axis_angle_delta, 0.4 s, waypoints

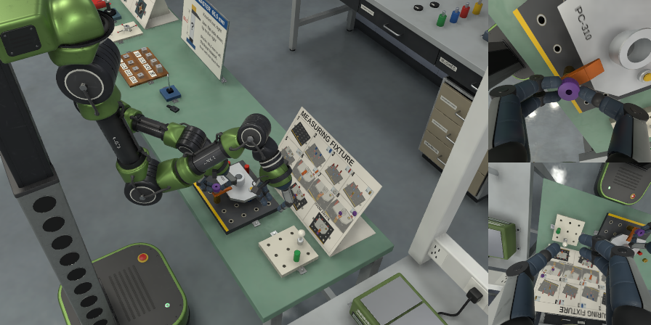R 423 -464 318, 0 0 -100, -36 93 0, 28, tips 0 -23 146, 12 22 146, -12 22 147. L 397 -162 85, -1 1 -100, 84 -54 -1, 21, tips 0 19 129, 12 -19 131, -12 -18 131. Base. Camera -77 -1159 1367, 35 60 -72, 86 -50 0

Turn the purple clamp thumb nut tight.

right position: 0.0 0.0 0.0; rotation: -0.34 0.61 0.72 0.5; gripper: 2.8; thumb: 0.0 0.0 0.0; index: 0.0 0.0 0.0; middle: 0.0 0.0 0.0
left position: 0.0 0.1 0.1; rotation: 0.01 0.00 1.00 25.1; gripper: 2.8; thumb: 0.0 0.4 0.0; index: 0.0 -0.4 0.0; middle: 0.0 -0.4 0.0
base: 0.0 0.0 0.0
